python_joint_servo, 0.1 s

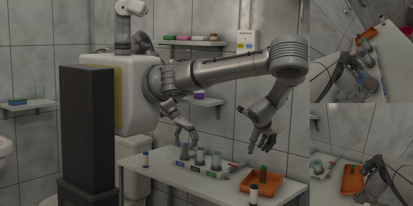R joints 79 104 -105 130 -135 22 -93, 454 -343 998, 7 38 -92, 99 -11 3, 58, tips 13 14 134, 25 88 135, 6 88 135, -11 88 132. L joints 102 42 -132 101 -146 -3 -113, 554 114 886, 0 0 -100, -39 92 0, 56, tips 13 -15 134, 25 -87 136, 6 -86 136, -11 -87 131. Torso joints 786. Base. Camera -858 -1099 1458, 69 70 -19, 71 -70 1
right.servo_j([1.373, 1.818, -1.825, 2.266, -2.351, 0.379, -1.627])
right.gripper.move(0.058)
right.move_thumb(0.013, 0.014, 0.134)
right.move_index(0.025, 0.088, 0.135)
right.move_middle(0.006, 0.088, 0.135)
right.move_ring(-0.011, 0.088, 0.132)
left.servo_j([1.776, 0.736, -2.308, 1.755, -2.544, -0.050, -1.968])
left.gripper.move(0.056)
left.move_thumb(0.013, -0.015, 0.134)
left.move_index(0.025, -0.087, 0.136)
left.move_middle(0.006, -0.086, 0.136)
left.move_ring(-0.011, -0.087, 0.131)
torso.move(0.786)
base.move(0.000, 0.000, 0.000)

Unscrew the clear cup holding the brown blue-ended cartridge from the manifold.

left.servo_j([1.776, 0.736, -2.307, 1.756, -2.541, -0.046, -1.966])
left.gripper.move(0.041)
left.move_thumb(0.014, -0.024, 0.134)
left.move_index(0.025, -0.078, 0.136)
left.move_middle(0.007, -0.080, 0.136)
left.move_ring(-0.011, -0.078, 0.131)
